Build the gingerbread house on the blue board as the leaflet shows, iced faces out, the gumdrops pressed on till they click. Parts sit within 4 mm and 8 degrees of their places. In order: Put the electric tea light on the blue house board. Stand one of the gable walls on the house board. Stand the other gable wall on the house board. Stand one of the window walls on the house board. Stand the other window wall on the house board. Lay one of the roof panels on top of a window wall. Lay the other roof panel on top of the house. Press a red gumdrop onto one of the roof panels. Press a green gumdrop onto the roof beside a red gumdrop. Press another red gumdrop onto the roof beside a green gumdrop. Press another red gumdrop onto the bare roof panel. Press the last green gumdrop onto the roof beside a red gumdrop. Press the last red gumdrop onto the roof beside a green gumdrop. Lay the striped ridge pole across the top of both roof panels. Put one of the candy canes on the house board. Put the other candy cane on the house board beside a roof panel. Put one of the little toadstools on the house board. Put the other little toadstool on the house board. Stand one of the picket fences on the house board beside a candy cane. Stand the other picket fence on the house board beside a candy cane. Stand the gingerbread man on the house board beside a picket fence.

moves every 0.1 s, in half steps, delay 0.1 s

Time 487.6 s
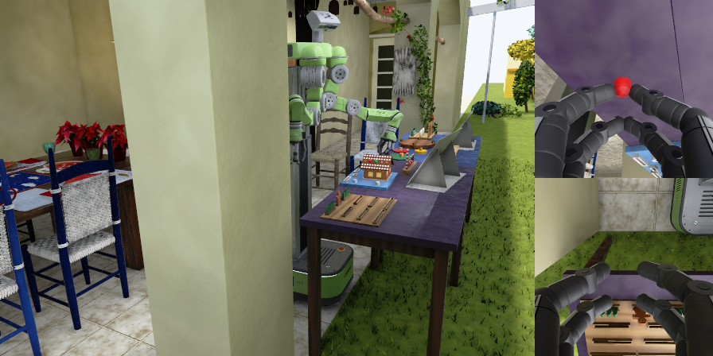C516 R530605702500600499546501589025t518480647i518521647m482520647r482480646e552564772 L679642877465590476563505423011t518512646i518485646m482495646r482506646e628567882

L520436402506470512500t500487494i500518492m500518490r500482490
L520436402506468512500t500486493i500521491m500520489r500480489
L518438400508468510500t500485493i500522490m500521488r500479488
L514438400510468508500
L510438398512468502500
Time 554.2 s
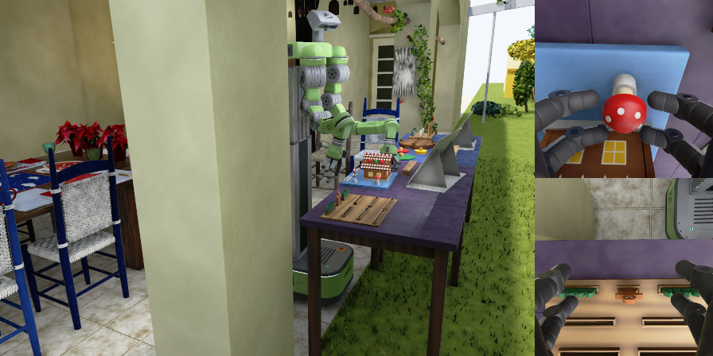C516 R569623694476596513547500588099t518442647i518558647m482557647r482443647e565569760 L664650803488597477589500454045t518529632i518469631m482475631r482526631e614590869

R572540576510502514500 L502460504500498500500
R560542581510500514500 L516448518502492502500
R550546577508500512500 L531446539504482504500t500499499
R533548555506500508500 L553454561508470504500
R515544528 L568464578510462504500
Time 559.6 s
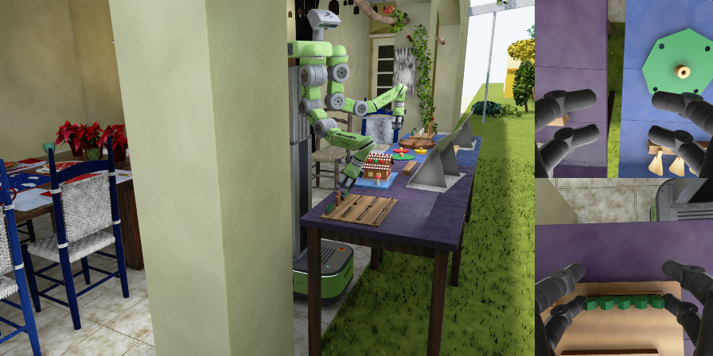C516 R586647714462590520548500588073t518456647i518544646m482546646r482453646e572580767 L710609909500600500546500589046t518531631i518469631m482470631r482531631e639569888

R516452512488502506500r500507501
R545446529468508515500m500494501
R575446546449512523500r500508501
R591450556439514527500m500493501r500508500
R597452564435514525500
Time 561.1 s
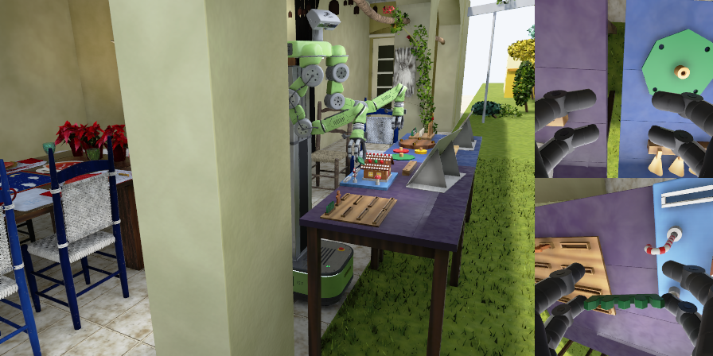C516 R610619760493592461552537577073t518456647i518544646m482546647r482454646e541583793 L710609909500600500546500589046t518531631i518469631m482470631r482531631e639569889

R485512614528474481500
R501520616532482497500m500489500
R520528612536492513500r500511500
R534534609539500525500
R542538607541504535500
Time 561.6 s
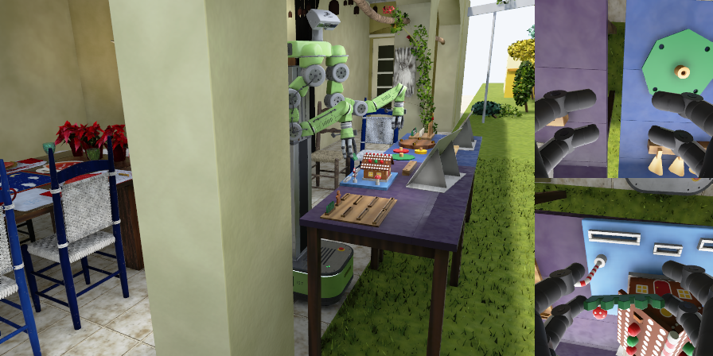C516 R609622789509598484540511591073t518456647i518544646m482546646r482454646e531585786 L709609909500600500546500589046t518531631i518469631m482470631r482531631e639569888

R548538605541506543500r500512500
R548540603539508545500m500488499
R546544599537508543500
R534546577529506535500
R519548544520504520500r500513499
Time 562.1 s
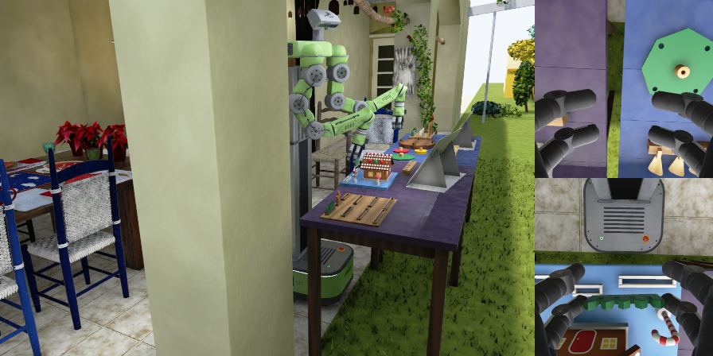C516 R620633816474595516544497590073t518455647i518544646m482545647r482454647e561585791 L710609909500600500546500589046t518531631i518469631m482470631r482531631e639569888

R506536518512504508500
R500516506m500488499
hold
Rm500487499r500514499
R498500498
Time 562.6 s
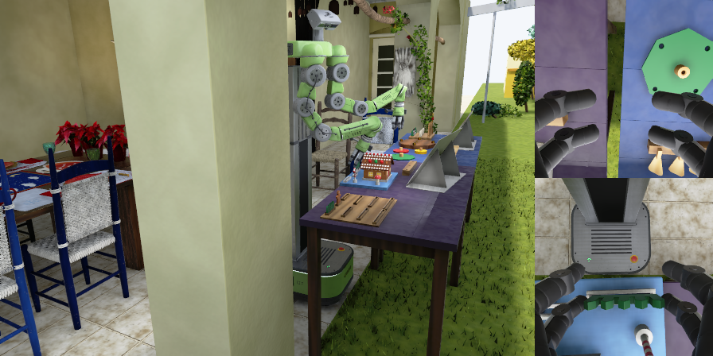C516 R622640823465590525546494588073t518455647i518544646m482546646r482454646e568589793 L710609909500600500546500589046t518531631i518469631m482470631r482531631e639569888

R500502498
R500504498502498502500
R498506498m500486499
R498508498r500515499
R496510498e500500500
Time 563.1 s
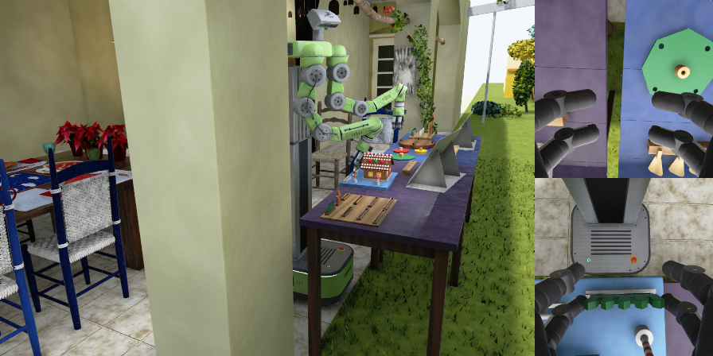C516 R622641823464590526546493589073t518456647i518544646m482545646r482454646e569589793 L710609909500600500546500589046t518531631i518469631m482470631r482531631e639569888

R496508496e498496500
R494504494
R496504496496500502500r500516499
R498506500494500504500m500485499
R500510502494500504500
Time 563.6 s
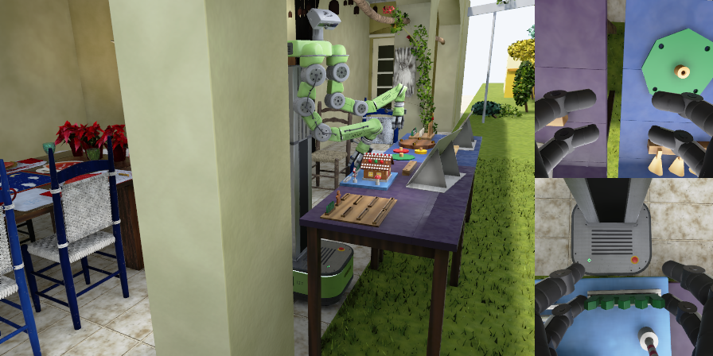C516 R622643822463590525546494589073t518455647i518544646m482546646r482455647e569589793 L710609909500600500546500589046t518531631i518469631m482470631r482531631e639569888

R500510504494500502500
R500508504494500502500
Rm500484499r500516499
hold
hold
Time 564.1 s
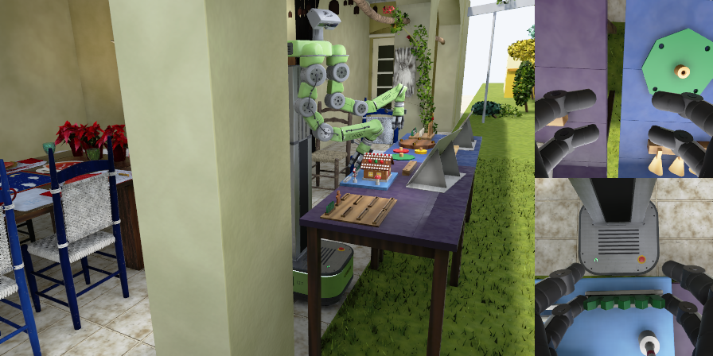C516 R622645823461590520546500589073t518456647i518544646m482546646r482455646e571589794 L710609909500600500546500589046t518531631i518469631m482470631r482531631e639569888

Rt500496500i500504500m500487500r500513500
R498500500t500491500i500509500m500494501r500506501
R498498500t500486500i500514500m500502502r500498502
Rt500488500i500512500m500505502r500495502
Ri500508500m500508501r500494501
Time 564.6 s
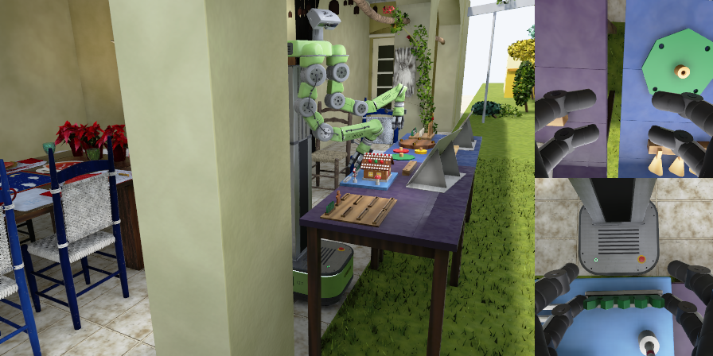C516 R622645823461590520546500589089t518447647i518552647m482546647r482453647e571589794 L710609909500600500546500589046t518531631i518469631m482470631r482531631e639569888

R498496498m500510500r500492500
R498478498m500509499r500491499
R492460494498498496500m500507498r500492498
R475448473486488480500
R457444451475478461500
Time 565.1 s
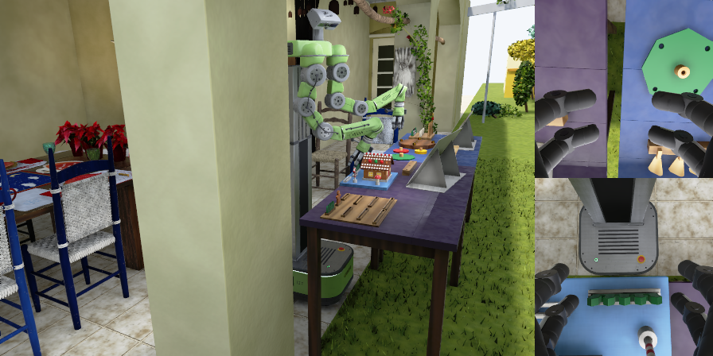C516 R622641822462590520545500589104t518440647i518560647m482558648r482442648e570587793 L710609909500600500546500589046t518531631i518469631m482470631r482531631e639569888

R443444433465470451500
R438448423459466449500
R446454411457470457500
R460460401459482469500
R476468391466496485500
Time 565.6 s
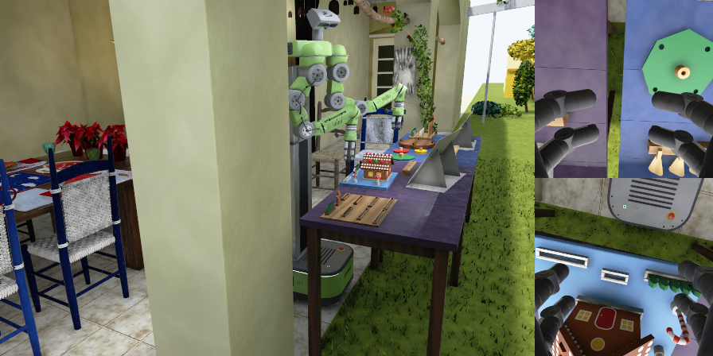C516 R611627804499599487525513596104t518440647i518560647m482560646r482440647e542583784 L709609909500600500546500589046t518531631i518469631m482470631r482531631e639569888

R489472386474508497500
R501478382480520508500
R509484382484528514500
R519488382488534518500
R525488381490538522500
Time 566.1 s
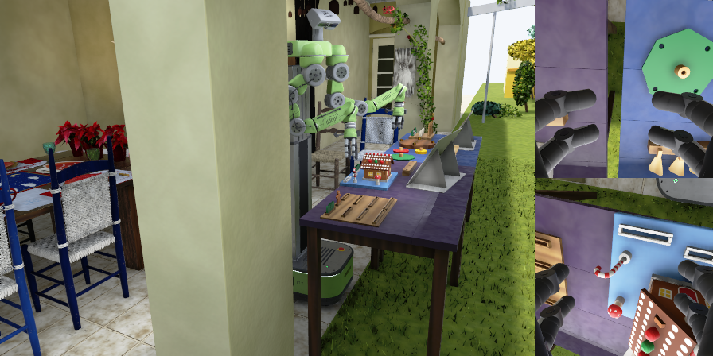C516 R609621775498594467533532589104t518440647i518560647m482560646r482440647e535579789 L710609909500600500546500589046t518531631i518469631m482470631r482531631e639569888

R527490381489542524500
R529492381487544526500
R529494381483542526500
R527492381483540526500
R521494380481538524500
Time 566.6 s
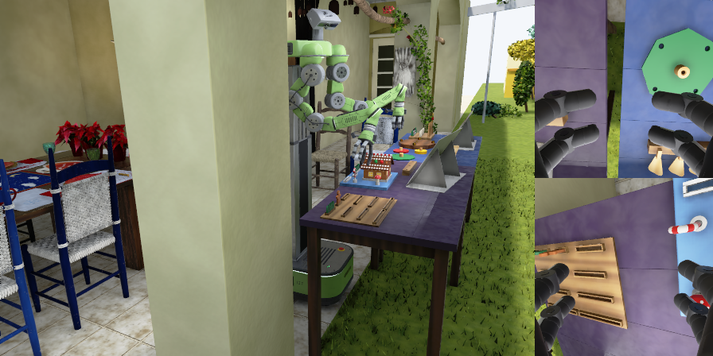C516 R615618745466587465554549569104t518440647i518560647m482560646r482440647e564574789 L710609909500600500546500589046t518531631i518469631m482470631r482531631e639569888

R513496380484534522500
R501498380488528518500
R487502380492522514500
R467508383500516510500
R450512391506510504500
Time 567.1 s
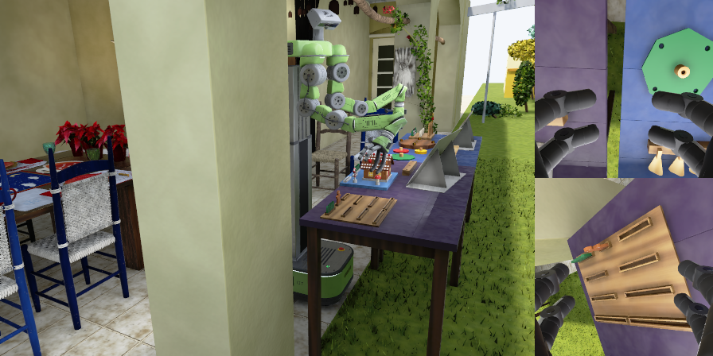C516 R617618714441575470559566546104t518440647i518560647m482560646r482440647e588570773 L710609909500600500546500589046t518531631i518469631m482470631r482531631e639569888

R432516400516502496500
R420520408522494490500
R408524420528488485500 L496498500
R402524430532484481500
R395526438535480475500
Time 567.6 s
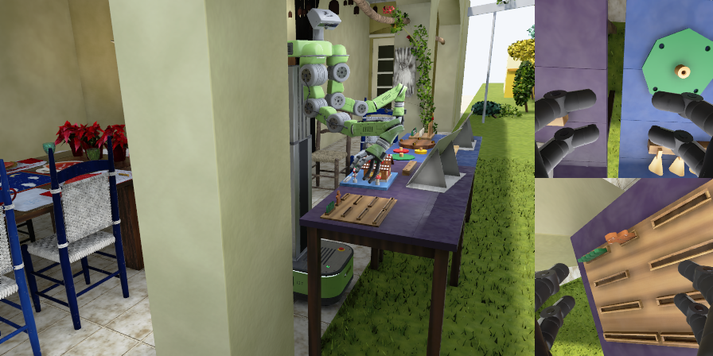C516 R600622690442580483561556556104t518440647i518560647m482560646r482440647e586572759 L710609909500600500546500589046t518531631i518469631m482470631r482531631e639569888

R393528442535478473500
R391528444535476471500
R393528446533474471500
R395532448531476469500
R405538450527478471500
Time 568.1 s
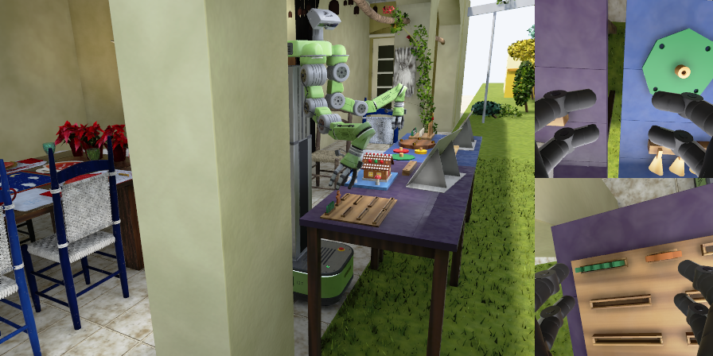C516 R574630675464593503557520580104t518440647i518560647m482560646r482440647e573571747 L710609909500600500546500589046t518531631i518469631m482470631r482531631e639569888

R433542467516484480500
R464544483508492490500
R488530498502496496500
hold
hold
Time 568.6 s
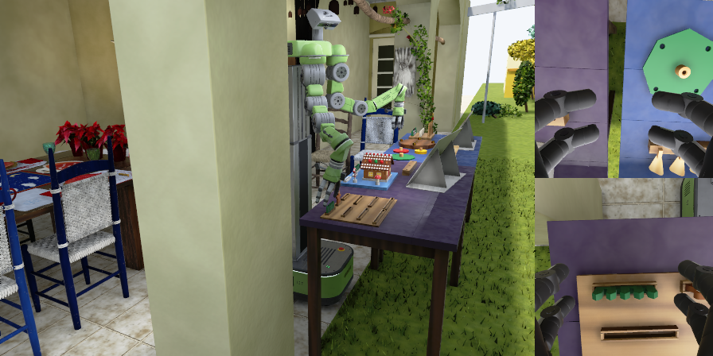C516 R560641668477596514548499588104t518440647i518560647m482560646r482440647e565568735 L709609908500600500546500589046t518531631i518469631m482470631r482531631e639569888

hold
hold
hold
R498514500t500507500i500495500m500494500r500506500
R500528500498500500500t500513500i500489500m500488500r500511500
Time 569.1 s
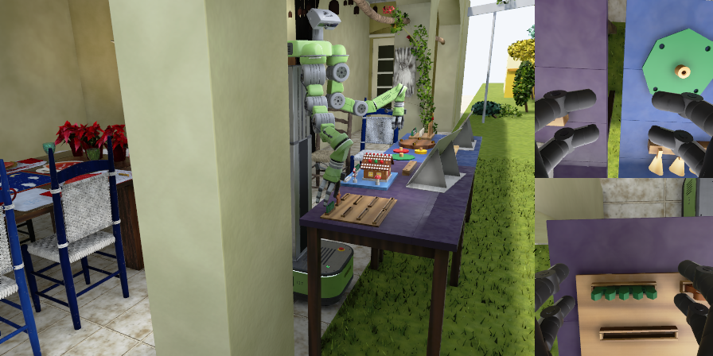C516 R560641668477597513548500588104t518440647i518560647m482560646r482440647e565568736 L710609909500600500546500589046t518531631i518469631m482470631r482531631e639569888

R500536500i500488500m500487500r500512500
R500532502i500489500m500489500r500511500
R498518502t500503500i500495500m500495500r500505500
Rt500503500i500496500m500497500r500504500
Rt500494500i500497500m500496500r500504500
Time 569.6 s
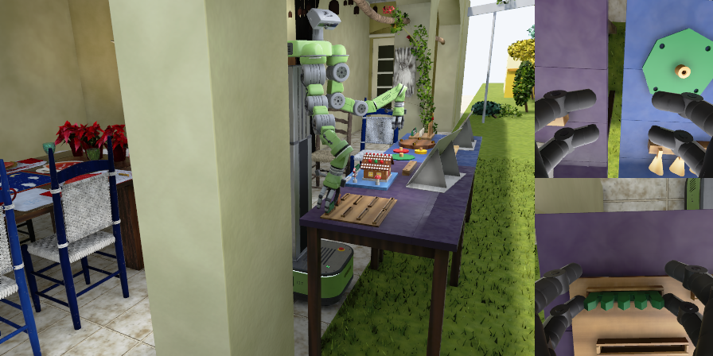C516 R560648668477597512548500588079t518453647i518547647m482547646r482452646e565570735 L710609909500600500546500589046t518531631i518469631m482470631r482531631e639569888

Rt500499501i500489500m500487500r500512500
Rt500506500i500481498m500478498r500521498
Rt500513500i500477497m500474497r500526497
Rt500511499
Rt500498499i500515501m500501500r500501500
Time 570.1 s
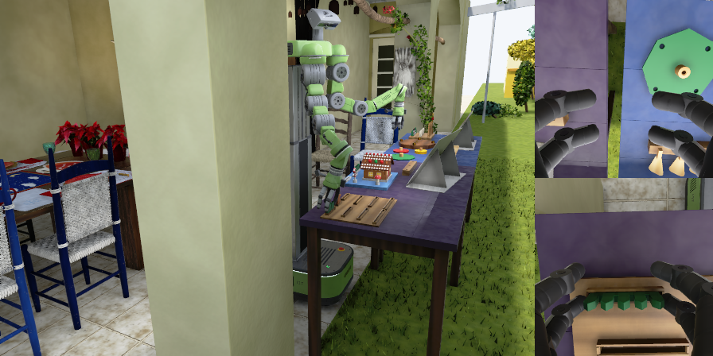C516 R560648668477597512548500588056t518458647i518529645m482544647r482454646e565570735 L710609909500600500546500589046t518531631i518469631m482470631r482531631e639569888

Rr500501500
Ri500520502
Rm500498500r500503500
R500498502m500497500
Rm500496500r500504500
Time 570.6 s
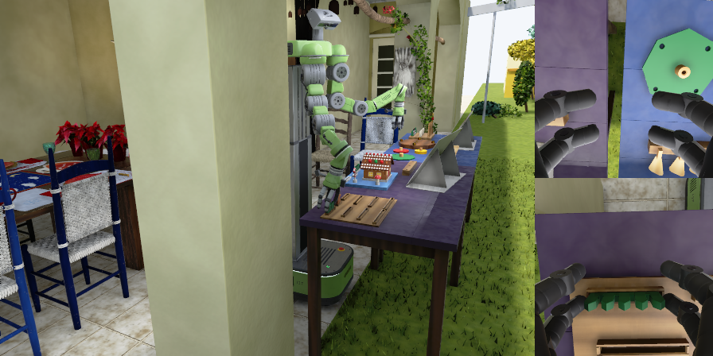C516 R560648668477597512548500588071t518456646i518543647m482547647r482453646e565570735 L710609909500600500546500589046t518531631i518469631m482470631r482531631e639569888

hold
hold
R500478502m500495500r500505500
R504456504500502502500
R530438511502506512500m500494500
R557434525504512522500r500506500
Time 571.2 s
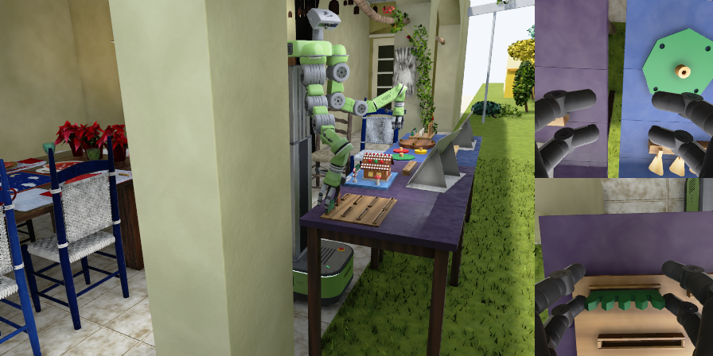C516 R561645668477597512548500588072t518456646i518544647m482547647r482454646e565570736 L710609909500600500546500589046t518531631i518469631m482470631r482531631e639569888

R579438544499512526500m500494500
R587452564495510528500m500493500
R586466582489504526500r500507500
R582474592485500524500
R576480598484496520500m500492500
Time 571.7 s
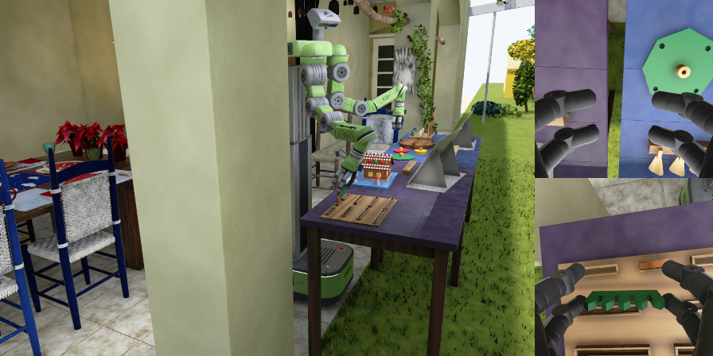C516 R579630680458590511554515583072t518456646i518544647m482546647r482454646e576568745 L710609908500600500546500589046t518531631i518469631m482470631r482531631e639569888

R574484600482492520500
R572490602480490518500r500508500
R572492602480490518500
R572492602482492518500m500491500
R570490602482492518500r500509500
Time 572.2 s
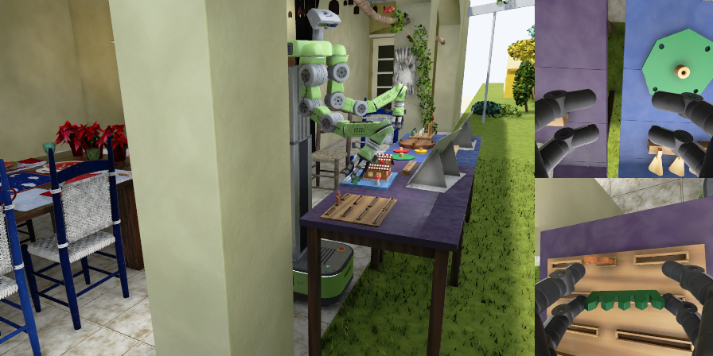C516 R598626705444583491544538581072t518456646i518544647m482546647r482454647e580573767 L710609909500600500546500589046t518531631i518469631m482470631r482531631e639569888

R562490603484492512500
R554488609486492504500
R535484615490492492500m500490499
R517482616494490478500r500510500
R494484606501490466500
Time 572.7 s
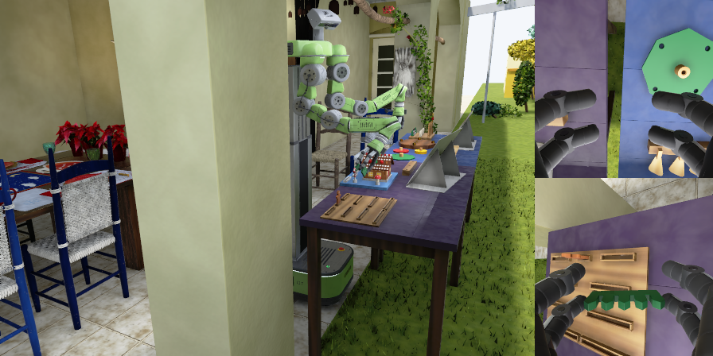C516 R613623732441577474535553577072t518456646i518544647m482546647r482454647e579570781 L710609909500600500546500589046t518531631i518469631m482470631r482531631e639569888

R476486591507492458500
R466486581511494454500r500511500
R460488573513494452500m500490500e377506539
R458492571515492454500e369488539
R458504573519494460500m500489500r500512499
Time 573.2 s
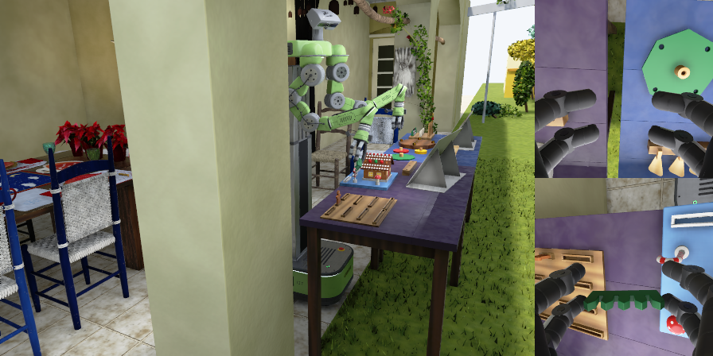C516 R609619755475593474545535582073t518456646i518544647m482546646r482454647e551575793 L710609909500600500546500589046t518531631i518469631m482470631r482531631e639569888

R462530581533498477500
R470556581544498497500e472528519 Le500498500
R482580570552498517500e520524506
R493588554548498523500m500488499e544518495
R497576532532500519500m500487499r500512499
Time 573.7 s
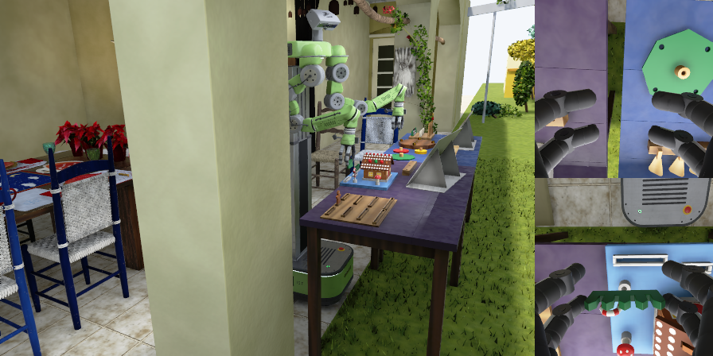C516 R601627774491600498546506589073t518456646i518544647m482546647r482455647e536578799 L709609909500600500546500589046t518531631i518469631m482470631r482531631e639569888

R496556514516500508500
R496526504506500502500
Rm500487499
Rm500486499
R498500500
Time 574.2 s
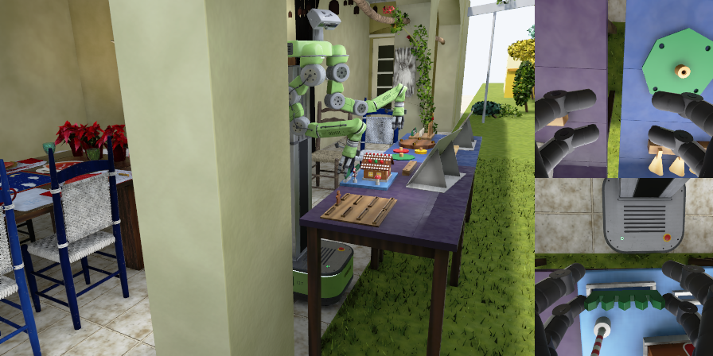C516 R600641781480596518546493589073t518456646i518544647m482546646r482455647e541580798 L710609909500600500546500589046t518531631i518469631m482470631r482531631e639569888

Rr500513499
R498502498m500486499
R498506498500500502500
R498510500m500485499
R498510500r500514499
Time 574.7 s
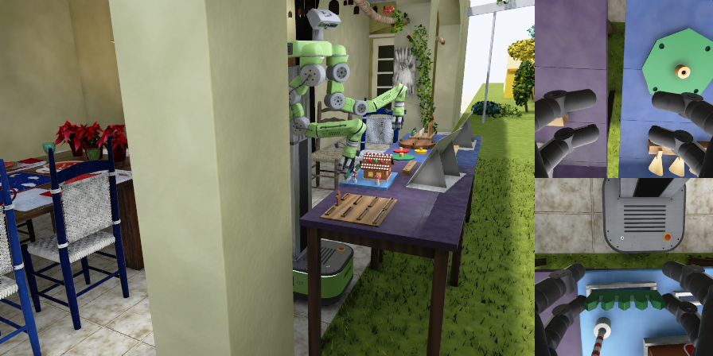C516 R600641780480596518546494589073t518456646i518544647m482546646r482455647e541581798 L710609909500600500546500589046t518531631i518469631m482470631r482531631e639569888

R494508498
R494506494
R496504496496500502500
R498506498494500502500m500484499
R500508502492500504500
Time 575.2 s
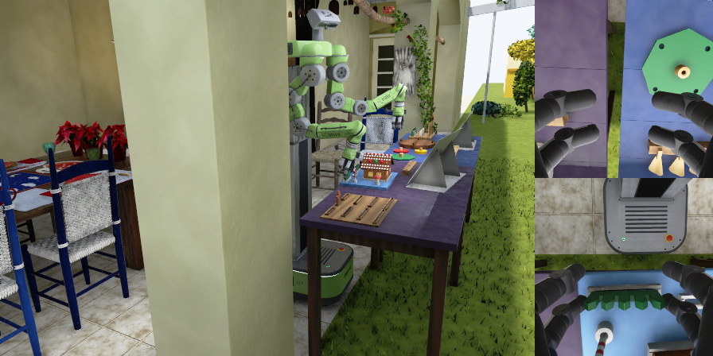C516 R600643780479596517546494589073t518456646i518544647m482546646r482455647e541581797 L710609909500600500546500589046t518531631i518469631m482470631r482531631e639569888

R500510504494500504500r500514499
R500510504494500502500r500515499
Rm500483499
hold
hold
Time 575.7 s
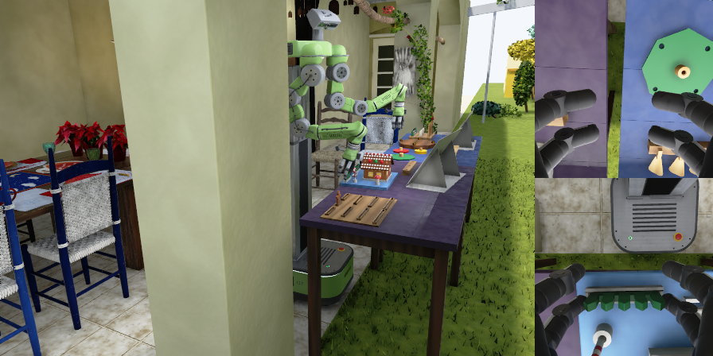C516 R600645780476597511546501589073t518456646i518544647m482546646r482455646e541582796 L710609909500600500546500589046t518531631i518469631m482470631r482531631e639569888

hold
hold
R496502498m500483499r500516499
Rm500482499
R496502498500500502500
hold
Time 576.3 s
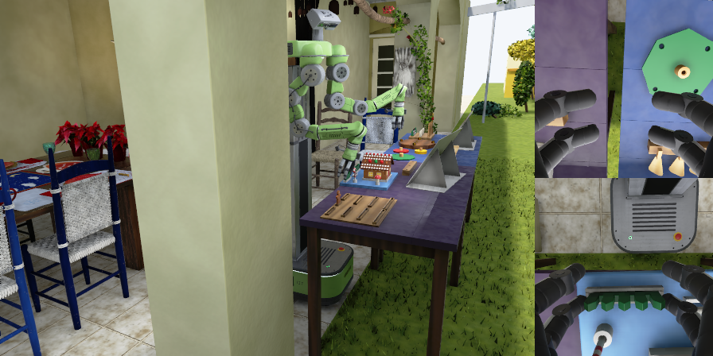C516 R600646780477597512546500589073t518456646i518544647m482546647r482455647e541582796 L710609909500600500546500589046t518531631i518469631m482470631r482531631e639569888

hold
R498500498t500498500i500501500m500483499r500515499
Rt500493500i500507500m500489500r500509500
Rt500488500i500512500m500496501r500502501
R498498500t500486500i500514500m500501502r500496502
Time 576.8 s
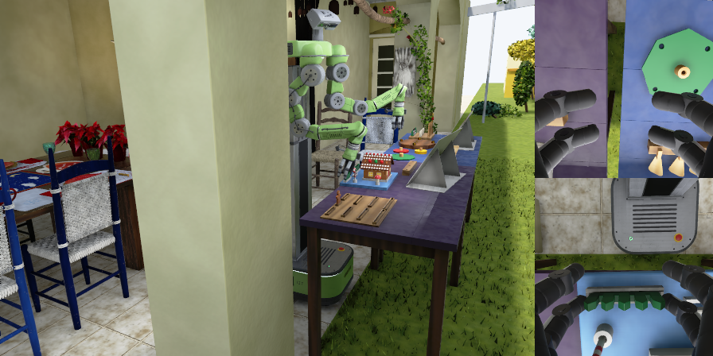C516 R600646780476596512546501589076t518454646i518546647m482546647r482455647e542582796 L710609909500600500546500589046t518531631i518469631m482470631r482531631e639569888

Rm500504502r500494502
R498498500m500506502r500492501
R498486500m500509500r500491499
R498472500m500509498r500492498
R498466500i500501500m500507498r500494498
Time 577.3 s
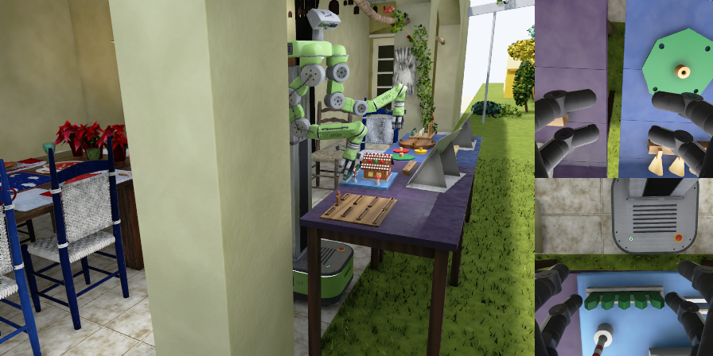C516 R600645780476596512546501589103t518440646i518559647m482551649r482447649e542582796 L710609909500600500546500589046t518531631i518469631m482470631r482531631e639569888

R498468498m500505498
R496480500
R498492500
hold
hold
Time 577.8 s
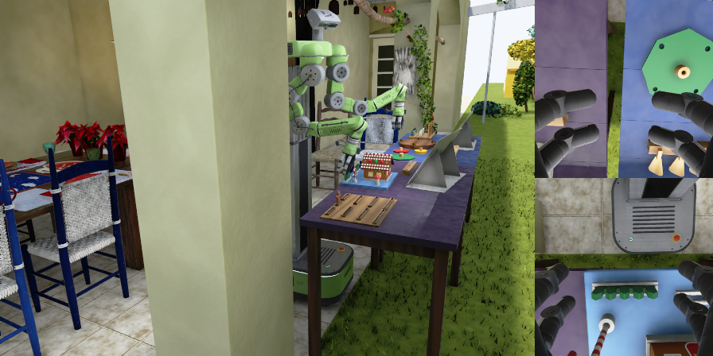C516 R600638780476596511546501589104t518440646i518560647m482560647r482440646e542579796 L710609909500600500546500589046t518531631i518469631m482470631r482531631e639569888

R500484486486494498500t500505500i500498500m500497500r500503500
R505466470468490495500t500510500i500492500m500491500r500509500
R509446452448482495500t500513500i500489500m500487500r500513500
R511434436436478495500i500489500m500487500r500513500
R514428420430478500500i500489500m500489500r500505500
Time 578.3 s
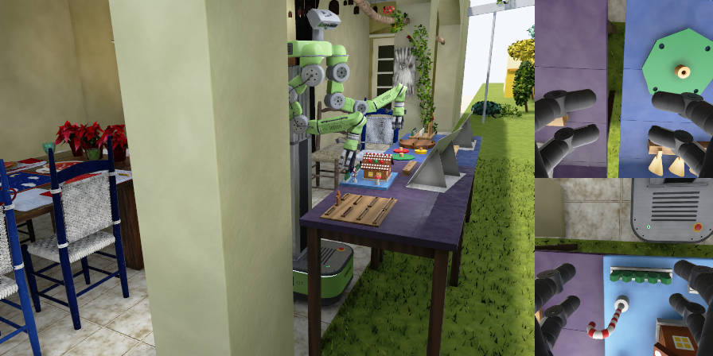C516 R601632774478597490540518590089t518449646i518554647m482553646r482448646e540577794 L710609909500600500546500589046t518531631i518469631m482470631r482531631e639569888

R516434410432482506500t500503500i500495500m500495500r500505500
R520452402446488517500t500504500i500495500m500496500r500504500
R522474394461500527500t500496500i500497500m500496500
R520510394491516538500t500502500i500487499m500488499r500513499
R516540400517530542500t500501500i500498500m500500501r500501500
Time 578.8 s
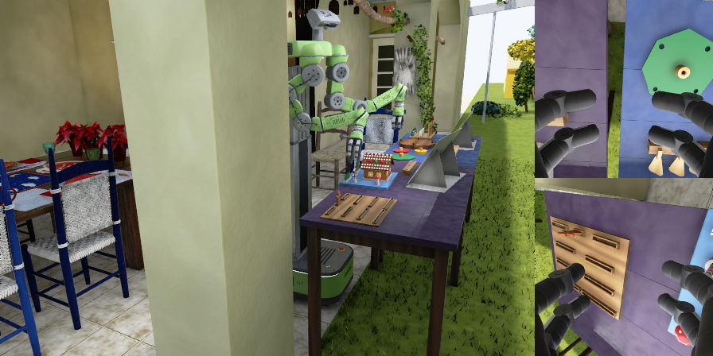C516 R606618750474577442524563574073t518455646i518544647m482542646r482457646e546574792 L709609909500600500546500589046t518531631i518469631m482470631r482531631e639569888

R508558408535536541500t500505500i500495500m500497500r500505500
R500564412541538533500i500505500m500506500r500495500
R480558408542532513500r500497500
R462544399536526493500
R440526397527514467500
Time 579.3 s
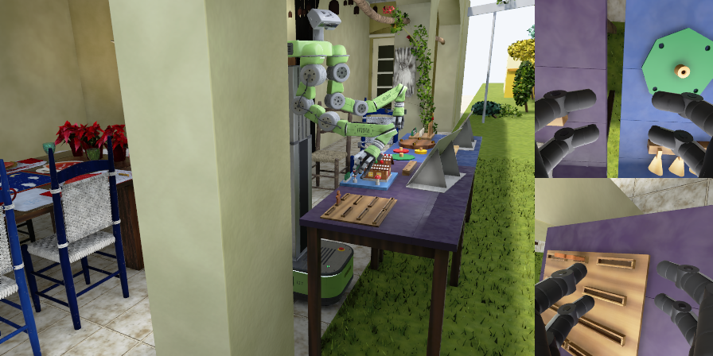C516 R607631727438574476528550582067t518458646i518540647m482540646r482460646e579573779 L710609909500600500546500589046t518531631i518469631m482470631r482531631e639569888

R428510396515504444500
R418498404508496428500e422522508
R416488408500494420500e426520514 Le502498500
R416486408496492416500
R420492412494492420500
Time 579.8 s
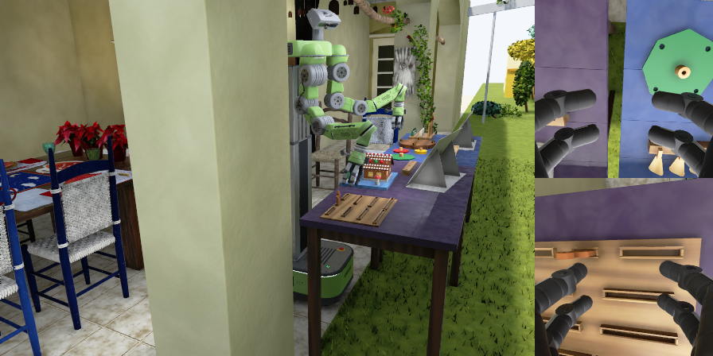C516 R591634701478597491548518586068t518458647i518542646m482542646r482459646e568578774 L709609909500600500546500589046t518531631i518469631m482470631r482531631e639568888

R439510433491494440500
R463532459493498464500
R482530484496500484500
hold
hold
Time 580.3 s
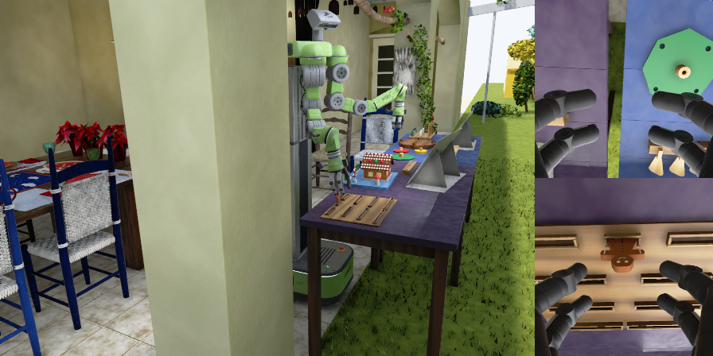C516 R580638687522597488548500588068t518458647i518542646m482542646r482459646e560582771 L710609909500600500546500589046t518531631i518469631m482470631r482531631e639568888

hold
hold
hold
R498514500t500505500i500495500m500495500r500505500
R498528500t500511500i500489500m500489500r500511500
